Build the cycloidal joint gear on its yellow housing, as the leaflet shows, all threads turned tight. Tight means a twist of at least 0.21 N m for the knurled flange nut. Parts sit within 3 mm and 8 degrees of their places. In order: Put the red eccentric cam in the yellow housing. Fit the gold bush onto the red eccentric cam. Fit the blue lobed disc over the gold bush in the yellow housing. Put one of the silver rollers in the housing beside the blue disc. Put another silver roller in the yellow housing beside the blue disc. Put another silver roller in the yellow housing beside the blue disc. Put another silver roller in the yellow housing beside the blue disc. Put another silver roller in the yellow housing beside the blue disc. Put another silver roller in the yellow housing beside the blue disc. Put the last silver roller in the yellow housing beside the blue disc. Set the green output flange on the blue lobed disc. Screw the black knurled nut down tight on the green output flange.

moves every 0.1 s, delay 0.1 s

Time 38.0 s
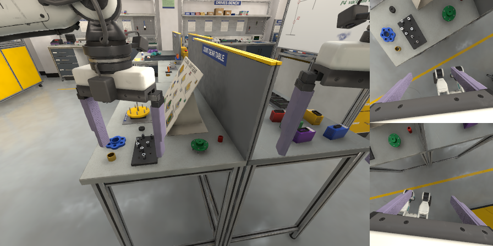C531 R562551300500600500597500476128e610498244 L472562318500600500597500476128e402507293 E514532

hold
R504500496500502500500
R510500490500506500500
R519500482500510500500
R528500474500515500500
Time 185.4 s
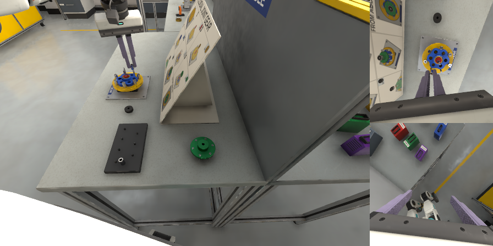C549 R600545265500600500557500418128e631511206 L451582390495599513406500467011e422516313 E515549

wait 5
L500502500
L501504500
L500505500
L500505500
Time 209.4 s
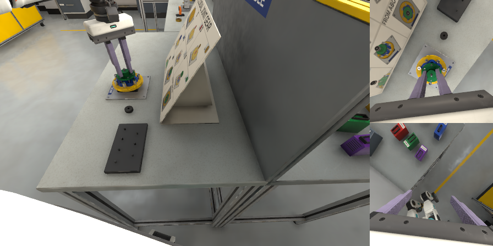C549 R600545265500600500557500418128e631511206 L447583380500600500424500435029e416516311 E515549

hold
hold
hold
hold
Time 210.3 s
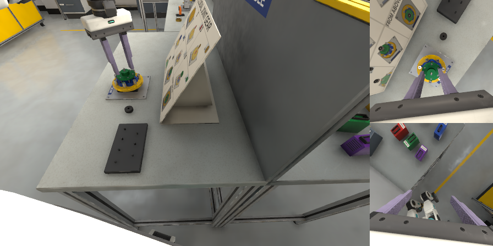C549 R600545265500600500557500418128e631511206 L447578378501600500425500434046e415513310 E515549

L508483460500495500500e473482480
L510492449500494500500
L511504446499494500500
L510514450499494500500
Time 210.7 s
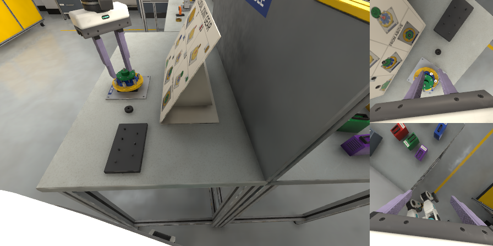C549 R600545266500600500557500418128e631511206 L452574358500600501430501428046e402508301 E515549

L509524461499495500500
L505532475499497500500
L503534487498498500500
L501530495
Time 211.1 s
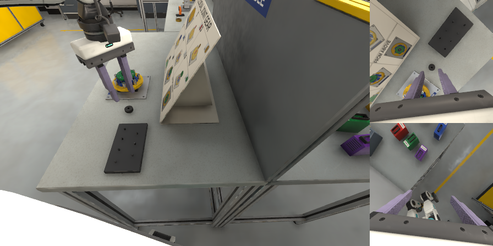C549 R600545266500600500557500418128e631511206 L454586346500600500434500424046e397512299 E515549

L500519499
L500508500e500500500
hold
hold
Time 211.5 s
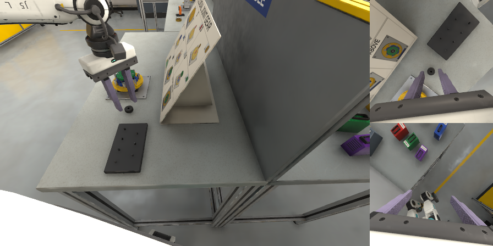C549 R600545266500600500557500418128e631511206 L454592346500600500435500424046e397513299 E515549

L500500500
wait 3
L500508501e498508502
L500516501e497513503
L499518501e498511503
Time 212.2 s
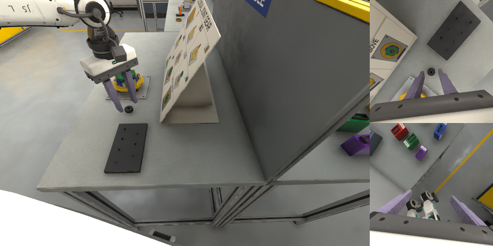C549 R600545265500600500557500418128e631511206 L454595346500600500434499424046e396516300 E515549

L500514501
L500508500
hold
hold
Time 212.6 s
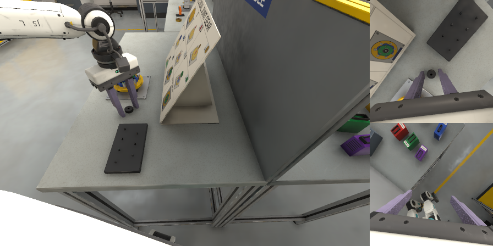C549 R600545265500600500557500418128e631511206 L454599346500600500435499424046e396518301 E515549

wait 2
L500500500501500499460
L500500500501500499460
L500500500500500500460
L500500500500500500461
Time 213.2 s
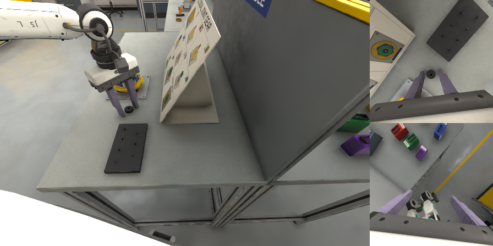C549 R600545265500600500557500418128e631511206 L454599346501600500435501424029e396518300 E515549

L500500500
hold
L500495501
L500486501
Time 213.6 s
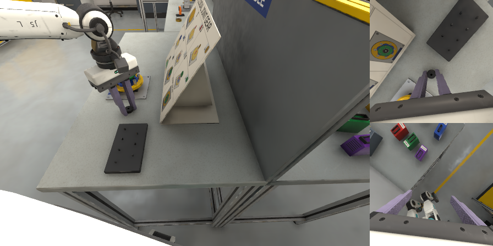C549 R600545265500600500557500418128e631511206 L454599346501600500435501424027e396518300 E515549

L501475500
L500466499
L499460503499497501500
L498458507499493501500
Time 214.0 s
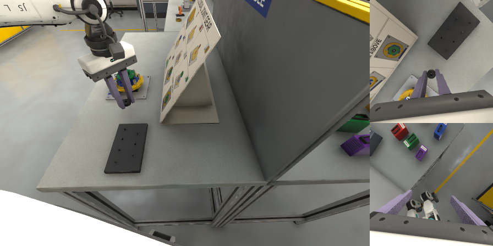C549 R600545266500600500557500418128e631511206 L454587346501600500435501424027e396513299 E515549

L498464514500486500500
L495474522500477500500e513487503
L494485527500471500500e516489506
L494492529500470500500
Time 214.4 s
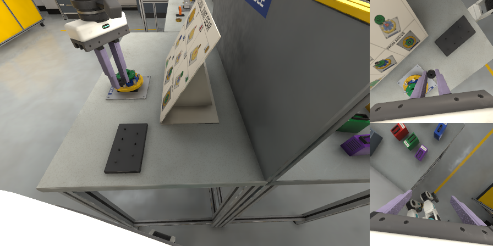C549 R600545265500600500557500418128e631511206 L452572354501600500458500409027e401508300 E515549

L493497529500470501500
L493498529501469501500
L494498530501469500500
L494498529501470500500
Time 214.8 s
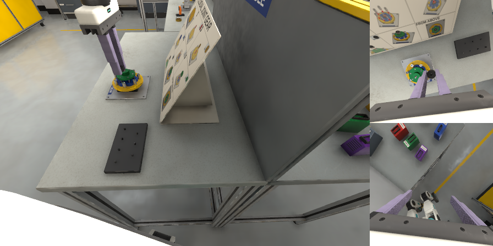C549 R600545266500600500557500418128e631511206 L450571367500600500504500400027e409507305 E515549

L494500528501471500500
L494503527501473501500
L495510520500480501500
L498516510500490500500
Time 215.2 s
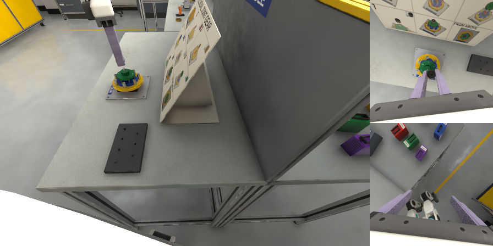C549 R600545265500600500557500418128e631511206 L447571379500600500544500410027e419510310 E515549

L499515503
hold
hold
hold
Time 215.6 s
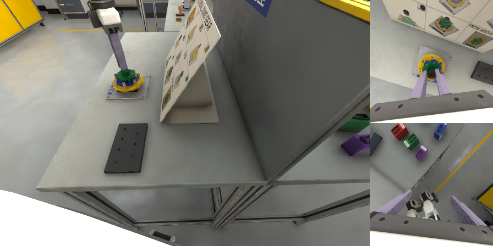C549 R600545265500600500557500418128e631511206 L447576380500600500549500413027e418512311 E515549

L500500500
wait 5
L500503500
L500506500
L500507500
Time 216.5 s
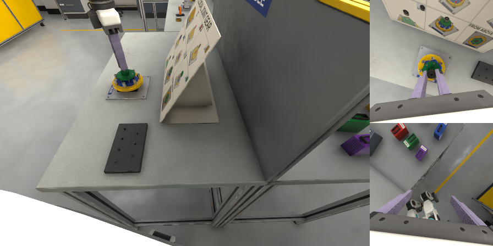C549 R600545265500600500557500418128e631511206 L447577380500600500549500413027e418512311 E515549

L500507500
hold
hold
L500501500500500500500
hold
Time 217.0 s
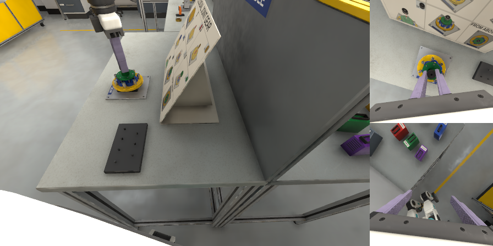C549 R600545266500600500557500418128e631511206 L447579380500600500549500413027e417513311 E515549

hold
L500501500500517500500
L500501500500535500500
L500501500500547500500
L500501500500554500500e499501500
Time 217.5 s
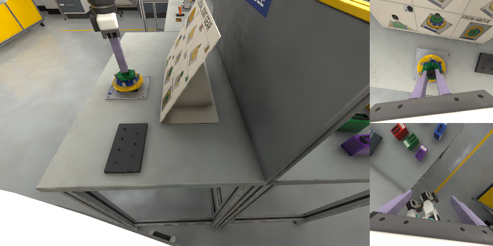C549 R600545266500600500557500418128e631511206 L447579380500600500516500401027e417514311 E515549

L500501500500557500500
L500502500500558500500
L500502500500558500500
L500502500500558500500
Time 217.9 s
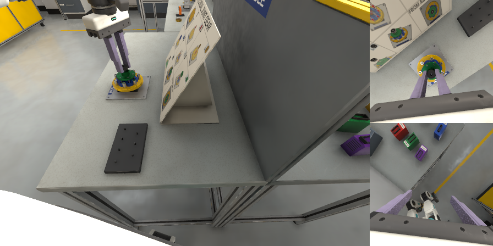C549 R600545266500600500557500418128e631511206 L447579380500600500436500423027e417515311 E515549

L500502500500558500500
L500502500500557500500
L501502500500557500500
L501502500500558500500e500501500
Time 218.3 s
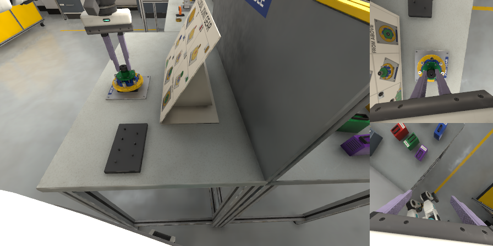C549 R600545266500600500557500418128e631511206 L447579380500600500400500499027e416517312 E515549

L501502500500558500500
L501502500500558500500
L501502500500558500500
L501502500500558500500
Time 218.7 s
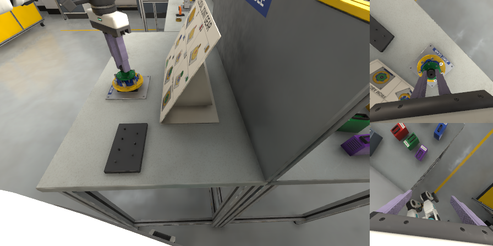C549 R600545266500600500557500418128e631511206 L447579380500600500435500576027e416518312 E515549

L501502500500558500500
L501502500500557500500
L501502499500557500500
L501502499500558500500e499499500
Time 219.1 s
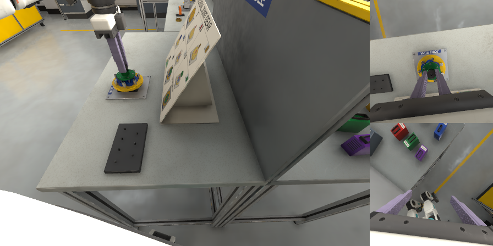C549 R600545266500600500557500418128e631511206 L447579380500600500516500599027e415519312 E515549

L501502499500558500500
L501502499500558500500
L501502499500558500500
L501502499500557500500
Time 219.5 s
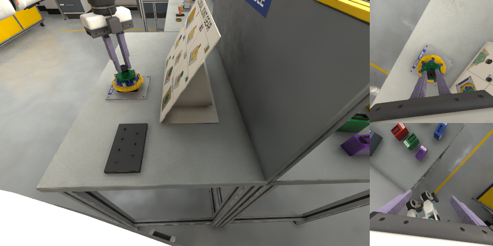C549 R600545266500600500557500418128e631511206 L447579380500600501586500551027e415520312 E515549

L500502499499550500500
L500502499499541500500
L500502499500524500500
hold
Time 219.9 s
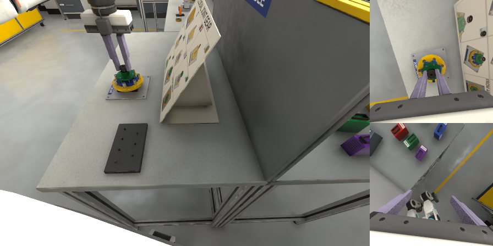C549 R600545266500600500557500418128e631511206 L447579380500600500599500485027e415521312 E515549

hold
L500502499499500500510
hold
hold
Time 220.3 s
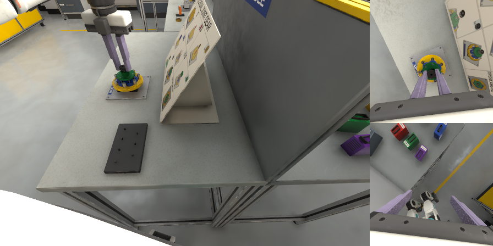C549 R600545266500600500557500418128e631511206 L447579380500600500598500482027e415521312 E515549

hold
L500499500500497500500
L501499500500483500500
L501498501500467500500
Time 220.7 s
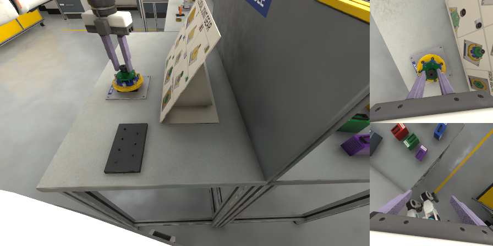C549 R600545265500600500557500418128e631511206 L447580380500600500599500487037e415521312 E515549

L500499501500455500500
L500500500500447500500e500494498
L500500500500444500500
L500499500500443500500
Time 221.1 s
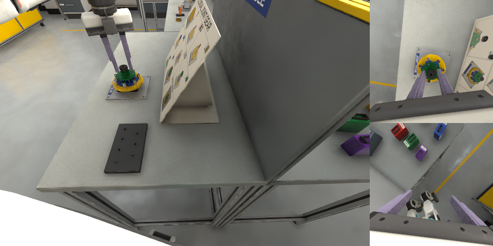C549 R600545265500600500557500418128e631511206 L447580380500600500589500545037e415520312 E515549

L500500500500443500500
L500500500500444500500
L500500500500444500500
L500500500500443500500
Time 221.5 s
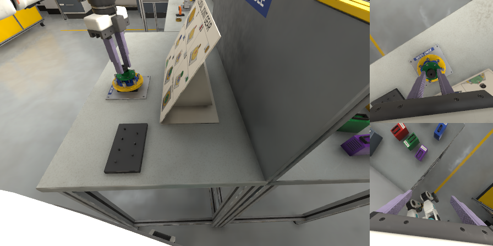C549 R600545265500600500557500418128e631511206 L447579380500600500524500597037e416519312 E515549

L500500500500443500500
L500500500500444500500e501495499
L500500500500444500500
L500499500500443500500
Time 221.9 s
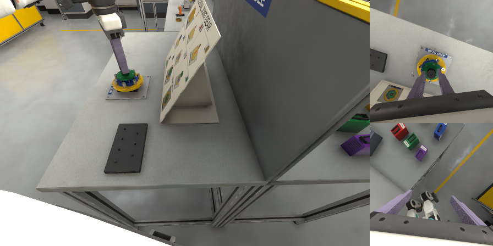C549 R600545265500600500557500418128e631511206 L447579380500600500443500582037e416518312 E515549

L500500500500443500500
L500500500500444500500
L501500500500444500500
L500500500500443500500
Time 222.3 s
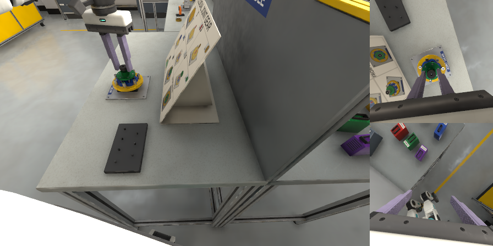C549 R600545265500600500557500418128e631511206 L447579380500600500400500500037e416517312 E515549

L500500500500443500500e502494500
L500500500500443500500
L500500500500444501500
L500500500500444500500
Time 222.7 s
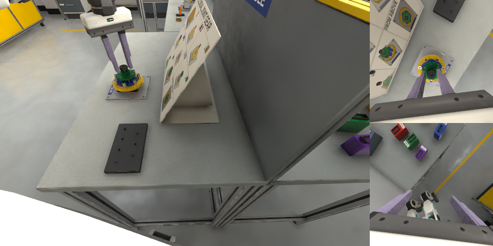C549 R600545266500600500557500418128e631511206 L447579380500600500435500424037e417515311 E515549

L500500500500443500500
L499500500500444500500
L500500500500451500500
L500500500500460500500e503494499
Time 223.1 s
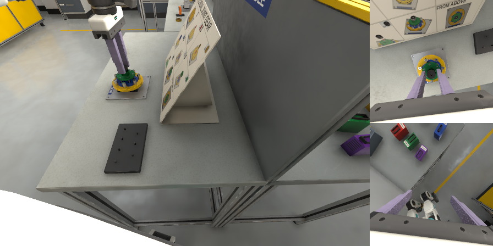C549 R600545265500600500557500418128e631511206 L447579380500600500513500401037e417514311 E515549

L500500500500476500500
hold
hold
hold
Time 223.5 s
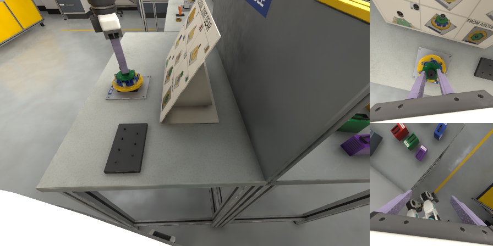C549 R600545265500600500557500418128e631511206 L447579380500600501541500409037e417512311 E515549

L500500500500500500463
hold
hold
hold
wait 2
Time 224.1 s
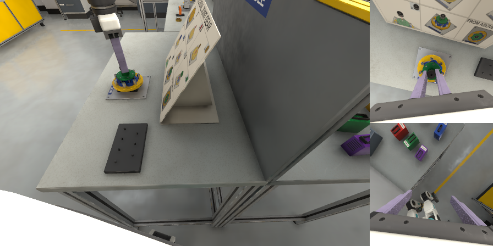C549 R600545265500600500557500418128e631511206 L447579380500600501541500409027e417512310 E515549

L500500499500509500500
L500500499500525500500
L500500499499540500500
L500500500500550500500
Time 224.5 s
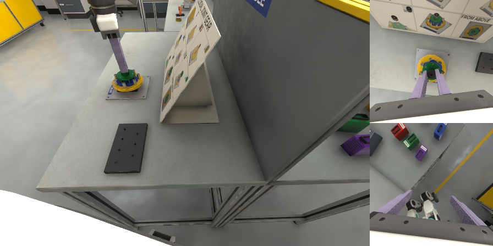C549 R600545265500600500557500418128e631511206 L447579380500600500517500401027e417513311 E515549

L500500500500555500500
L500500500500556500500
L500500500500557500500
L500500500500557500500
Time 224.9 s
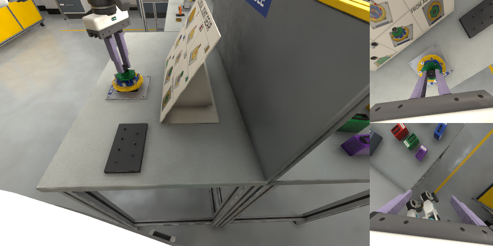C549 R600545265500600500557500418128e631511206 L447579380500600500439500421027e416515311 E515549

L500500500500556500500
L500500500500556500500e500501500
L500501500500557500500
L500501500500557500500
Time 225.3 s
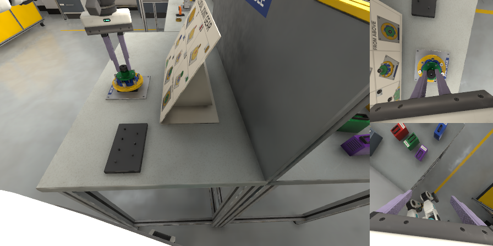C549 R600545265500600500557500418128e631511206 L447579380500600500400500494027e416516311 E515549

L501501500500557500500
L501501500500557500500
L501501500500557500500
L501501500500557500500
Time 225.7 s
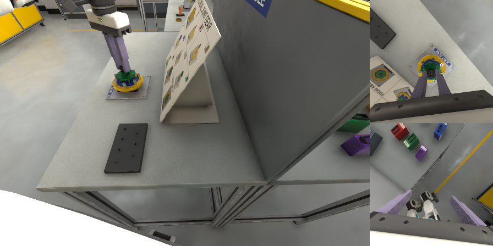C549 R600545266500600500557500418128e631511206 L447579380500600500423500564027e416518312 E515549

L501501500500557500500e500500500
L501501500500557500500
L501501500500557500500
L501501500500556500500
